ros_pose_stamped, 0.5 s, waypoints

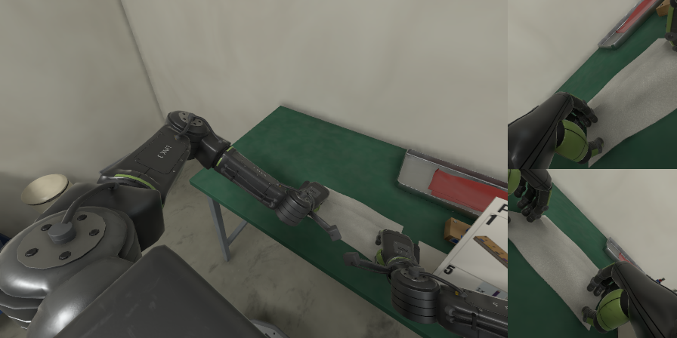R 472 -89 20, 28 -2 -96, 95 16 27, 26, tips 15 29 123, 21 70 125, 4 70 125, -13 70 121, -27 72 109. L 498 115 20, 27 4 -96, -96 11 -26, 26, tips 15 -28 124, 21 -69 125, 4 -70 125, -13 -70 122, -28 -72 109. Base. Camera 87 48 584, 55 41 -73, 60 -80 0
right_pose: {position: {x: 0.4717, y: -0.0892, z: 0.0197}, orientation: {x: 0.641, y: 0.755, z: 0.082, w: 0.114}}
right_gripper: {position: 0.0260}
right_thumb: {thumb_x: 0.0145, thumb_y: 0.0286, thumb_z: 0.1233}
right_index: {index_x: 0.0211, index_y: 0.0697, index_z: 0.1251}
right_middle: {middle_x: 0.0039, middle_y: 0.0695, middle_z: 0.1252}
right_ring: {ring_x: -0.0129, ring_y: 0.0698, ring_z: 0.1212}
right_little: {little_x: -0.0275, little_y: 0.0716, little_z: 0.1094}
left_pose: {position: {x: 0.4983, y: 0.1147, z: 0.0196}, orientation: {x: -0.661, y: 0.738, z: -0.076, w: 0.112}}
left_gripper: {position: 0.0264}
left_thumb: {thumb_x: 0.0151, thumb_y: -0.0279, thumb_z: 0.1236}
left_index: {index_x: 0.0207, index_y: -0.0689, index_z: 0.1251}
left_middle: {middle_x: 0.0041, middle_y: -0.0695, middle_z: 0.1251}
left_ring: {ring_x: -0.0126, ring_y: -0.0698, ring_z: 0.1218}
left_little: {little_x: -0.0280, little_y: -0.0718, little_z: 0.1093}
base: {forward: 0.0000, left: 0.0000, turn_left: 0.000}

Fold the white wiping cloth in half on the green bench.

right_pose: {position: {x: 0.4488, y: -0.0923, z: 0.0164}, orientation: {x: 0.643, y: 0.757, z: 0.067, w: 0.100}}
right_gripper: {position: 0.0347}
right_thumb: {thumb_x: 0.0156, thumb_y: 0.0195, thumb_z: 0.1250}
right_index: {index_x: 0.0211, index_y: 0.0697, index_z: 0.1255}
right_middle: {middle_x: 0.0040, middle_y: 0.0689, middle_z: 0.1251}
right_little: {little_x: -0.0276, little_y: 0.0723, little_z: 0.1096}
left_pose: {position: {x: 0.4671, y: 0.1150, z: 0.0173}, orientation: {x: -0.663, y: 0.740, z: -0.060, w: 0.098}}
left_gripper: {position: 0.0340}
left_thumb: {thumb_x: 0.0151, thumb_y: -0.0200, thumb_z: 0.1245}
left_index: {index_x: 0.0211, index_y: -0.0686, index_z: 0.1252}
left_middle: {middle_x: 0.0036, middle_y: -0.0696, middle_z: 0.1255}
left_ring: {ring_x: -0.0124, ring_y: -0.0696, ring_z: 0.1212}
left_little: {little_x: -0.0279, little_y: -0.0719, little_z: 0.1093}
base: {forward: 0.0001, left: -0.0001, turn_left: 0.000}
